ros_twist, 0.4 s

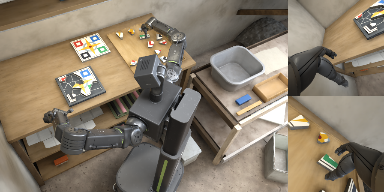R 479 -700 43, 0 0 -100, 71 -70 0, 68, tips 13 -1 105, 20 79 105, 6 80 105, -9 34 56, -18 33 50. L 519 268 111, 0 -1 -100, -98 18 0, 79, tips 13 7 104, 20 -85 106, 5 -85 105, -8 -34 55, -18 -33 50. Base. Camera -242 790 1492, 25 -54 -80, -87 -48 6

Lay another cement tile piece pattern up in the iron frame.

right_twist: {linear: {x: 0.000, y: -0.001, z: -0.010}, angular: {x: 0.00, y: 0.00, z: 0.00}}
right_gripper: {position: 0.054}
right_thumb: {thumb_x: -0.001, thumb_y: 0.008, thumb_z: 0.000}
right_index: {index_x: 0.000, index_y: -0.016, index_z: 0.000}
right_middle: {middle_x: 0.000, middle_y: -0.013, middle_z: 0.000}
right_ring: {ring_x: 0.000, ring_y: 0.000, ring_z: 0.000}
right_little: {little_x: 0.000, little_y: 0.000, little_z: 0.000}
left_twist: {linear: {x: 0.000, y: 0.000, z: 0.000}, angular: {x: 0.00, y: 0.00, z: 0.00}}
left_gripper: {position: 0.079}
left_thumb: {thumb_x: 0.000, thumb_y: 0.000, thumb_z: 0.000}
left_index: {index_x: 0.000, index_y: 0.000, index_z: 0.000}
left_middle: {middle_x: 0.000, middle_y: 0.000, middle_z: 0.000}
left_ring: {ring_x: 0.000, ring_y: 0.000, ring_z: 0.000}
left_little: {little_x: 0.000, little_y: 0.000, little_z: 0.000}
cmd_vel: {linear: {x: 0.000, y: 0.000}, angular: {z: 0.000}}
